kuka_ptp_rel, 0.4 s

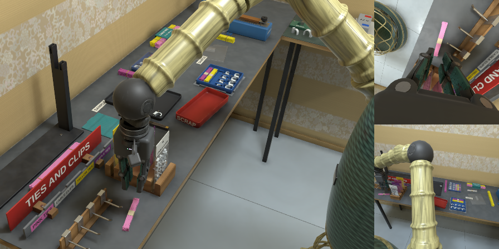R joints 133 -6 54 88 -38 -63 147, 661 250 92, -1 -1 -100, 99 14 -1, 22. Torso joints 433. Base. Camera 343 949 841, 22 -77 -60, -94 -33 8

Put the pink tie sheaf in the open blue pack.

PTP_REL {A1 -0.25, A2 -0.09, A3 -0.19, A4 0.11, A5 -0.11, A6 0.28, A7 -0.48}
